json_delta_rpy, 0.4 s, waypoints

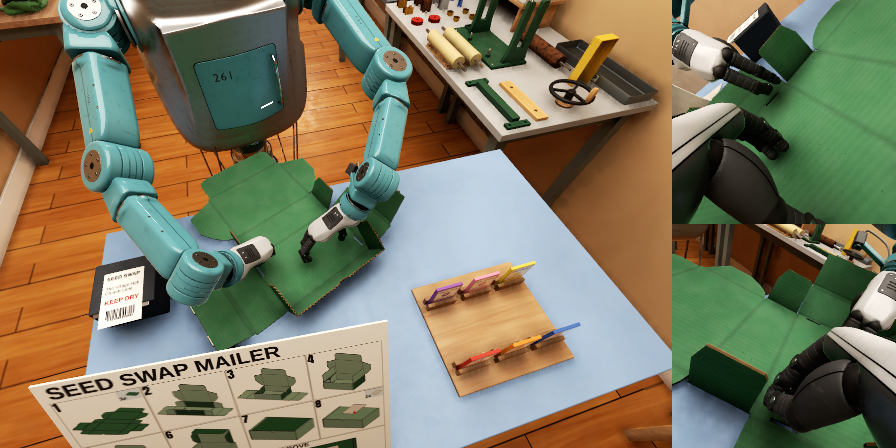R 521 -151 33, -34 -4 -94, -12 99 0, 0, tips 22 47 121, 22 56 126, 5 50 122. L 558 6 18, -4 -1 -100, -1 100 -1, 78, tips 18 0 124, 21 -92 126, 4 -94 125. Base. Camera 911 -161 667, -50 28 -82, 49 87 0

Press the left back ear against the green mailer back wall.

{"right": {"position": {"x": -3.8, "y": -4.4, "z": 10.1}, "rotation": {"roll": -0.4, "pitch": -0.3, "yaw": 5.1}, "grip": 0.26, "thumb": {"thumb_x": -6.9, "thumb_y": -22.3, "thumb_z": 3.2}, "index": {"index_x": -0.8, "index_y": 12.7, "index_z": -0.3}, "middle": {"middle_x": -0.7, "middle_y": 19.3, "middle_z": 2.8}}, "left": {"position": {"x": 5.1, "y": -3.3, "z": 0.5}, "rotation": {"roll": 0.9, "pitch": 1.1, "yaw": 5.8}, "grip": 1.00, "thumb": {"thumb_x": -1.8, "thumb_y": 9.8, "thumb_z": -1.0}, "index": {"index_x": 0.1, "index_y": -9.7, "index_z": 0.0}, "middle": {"middle_x": 3.7, "middle_y": -16.2, "middle_z": 0.2}}}
